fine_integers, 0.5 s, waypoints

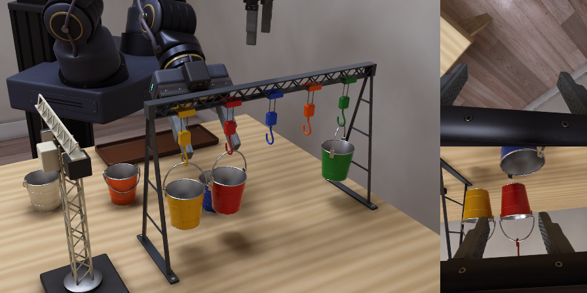R 509 -551 115, 54 -59 -60, 74 68 0, 60. L 442 -62 157, 0 0 -100, 0 100 0, 110. Camera 724 -1144 426, -29 85 -44, 94 33 2
50890,-55103,11493,9028,20577,-4544,5967,44167,-6235,15687,9,-31396,-20,11000

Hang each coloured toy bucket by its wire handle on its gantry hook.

39240,-55159,10908,11522,25475,-2166,7167,44166,-6303,15684,9,-31411,-7,11000
